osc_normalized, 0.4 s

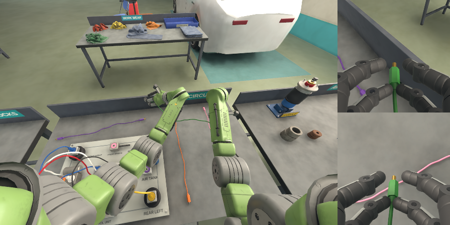R 510 -293 110, -6 -35 -93, -99 15 0, 19, tips 19 -17 147, 18 18 147, -18 6 144, -18 -12 147. L 672 148 170, 41 75 -52, 87 -49 -1, 19, tips 18 18 147, 18 -17 146, -18 -8 146, -18 11 147. Base. Camera 110 2 736, 63 2 -78, 3 -100 0

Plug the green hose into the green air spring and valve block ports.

[0.003, -0.002, 0.146, 0.000, 0.000, 0.000, 0.70, 0.000, 0.000, 0.000, 0.000, 0.000, 0.000, 0.000, 0.000, 0.000, 0.000, 0.000, 0.000, 0.000, -0.004, 0.145, 0.000, 0.000, 0.000, 0.70, 0.000, 0.000, 0.000, 0.000, 0.000, 0.000, 0.000, 0.000, 0.000, 0.000, 0.000, 0.000, 0.000, 0.000, 0.000]
